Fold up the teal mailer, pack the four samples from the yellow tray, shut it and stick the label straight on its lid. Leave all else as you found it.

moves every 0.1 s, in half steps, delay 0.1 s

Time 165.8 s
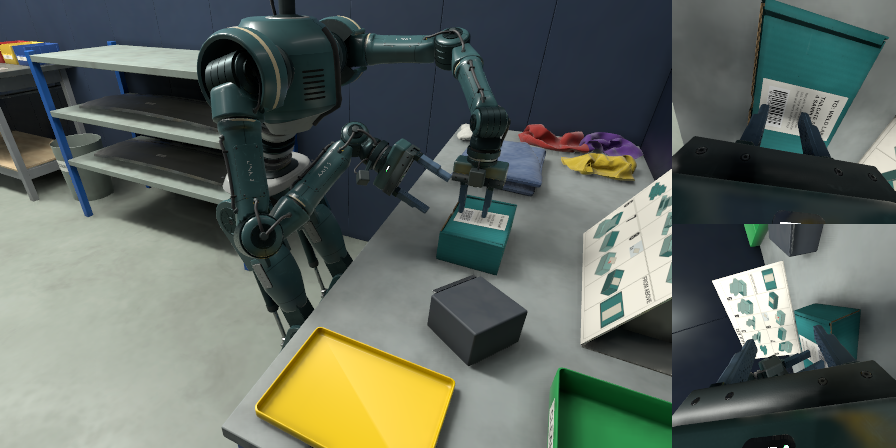C531 R555594439580541455465591520080e462606418 L581612458500600500587500451051e577530528

L526428575
L535444589
L535448593e511464594
L533448594e505466595
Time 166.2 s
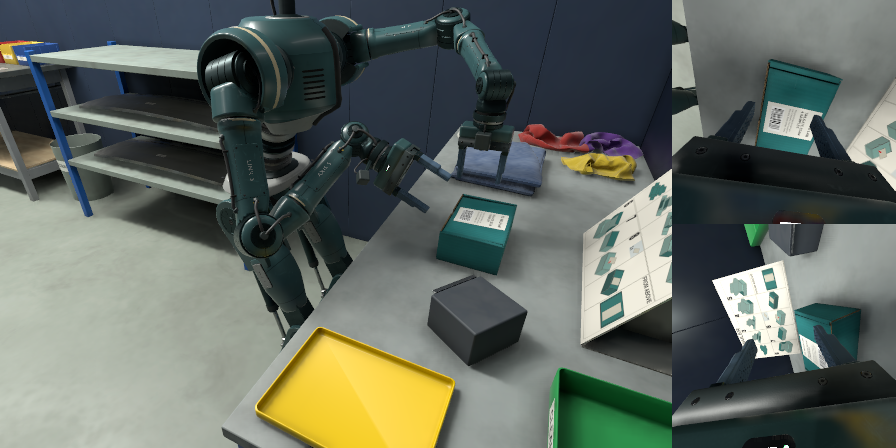C531 R555594439580540455465591520080e462606418 L588598475501600499587499451080e580521547

L530450588e500474587
L520470555e498486553
hold
L500500500502500502500
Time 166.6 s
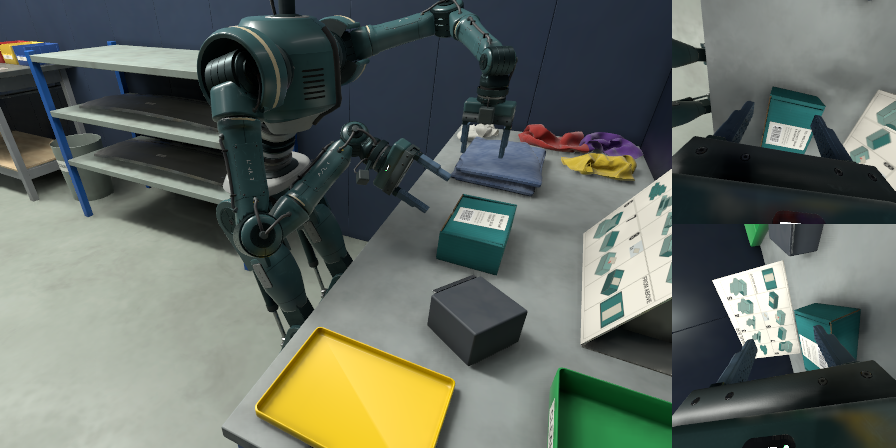C531 R555594439580540455465591520080e462605418 L592591487501600499587499451080e580517559

hold
R500500500
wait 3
R498500500
hold
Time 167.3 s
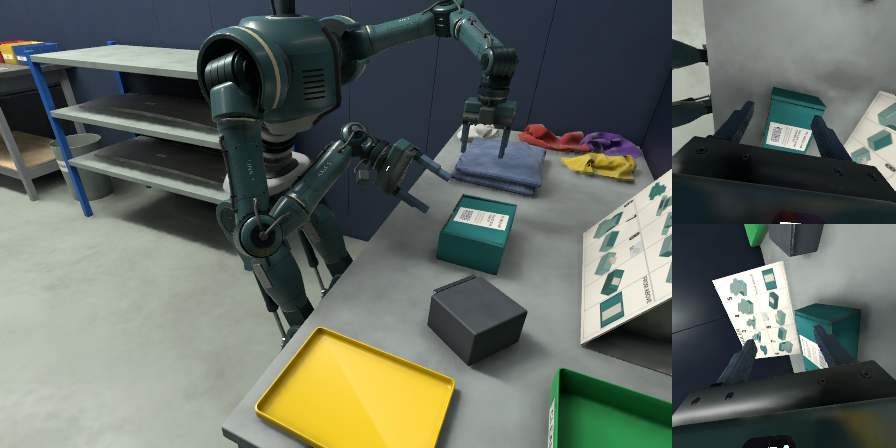C531 R555594439580540455465591520080e462605418 L592591487500600500587500451080e580517559

hold
hold
hold
hold
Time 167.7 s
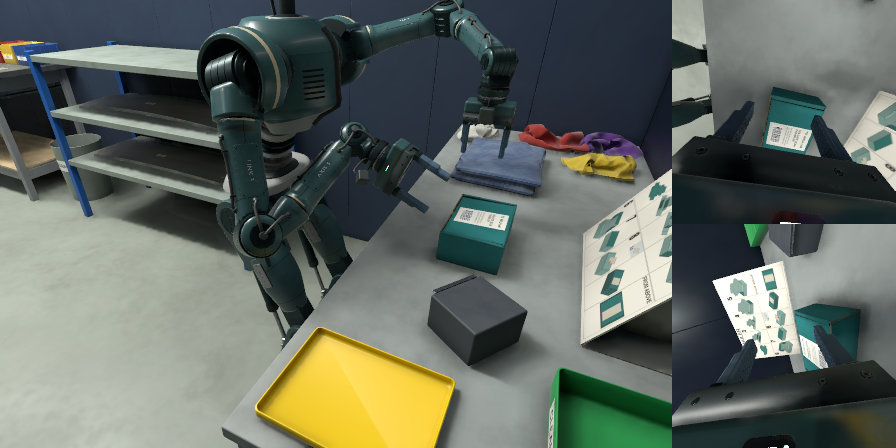C531 R555594439580540455465591520080e462605418 L592592487500600500587500451080e580517559

hold
hold
hold
hold
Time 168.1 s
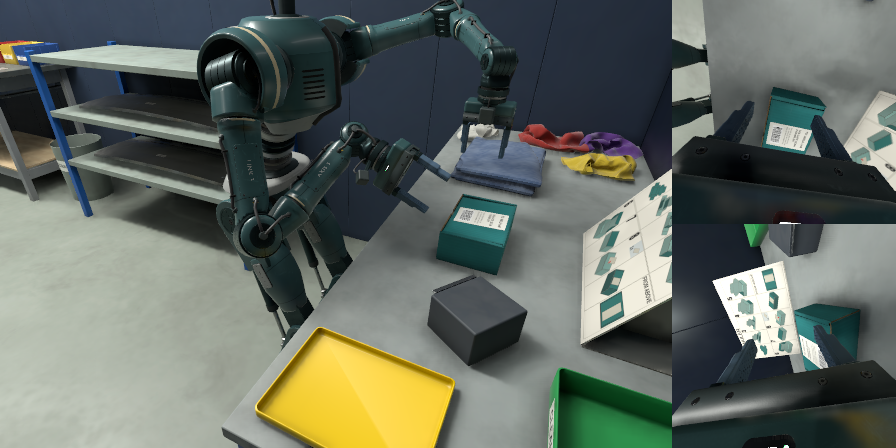C531 R555594439580540455465591520080e462605418 L592592487500600500587500451080e580517559

done
